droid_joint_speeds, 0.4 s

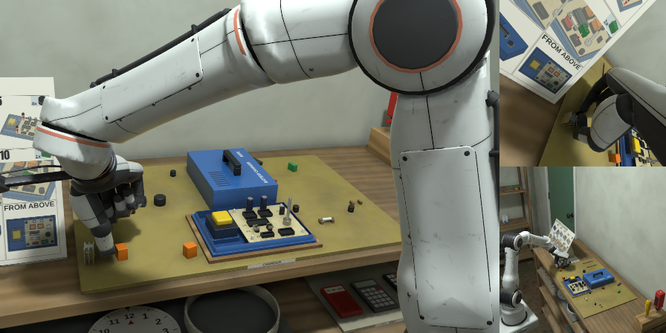R joints -32 11 110 -63 60 58, 583 184 834, -6 -20 -98, 95 -31 0, 0, tips 25 52 154, 26 79 156, 9 62 91, -14 59 81, -31 59 73. Torso joints 346. Base. Camera -108 389 1310, 75 -52 -41, -53 -84 9

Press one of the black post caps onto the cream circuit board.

[0.09, -0.24, 0.05, 0.18, -0.15, -0.49, 1.00, 0.000, 0.000, 0.000, 0.000, 0.000, 0.000, 0.000, 0.003, -0.002, 0.001, 0.004, -0.001, -0.001, 0.002, -0.003, 0.000, 0.000, 0.000, 0.000]
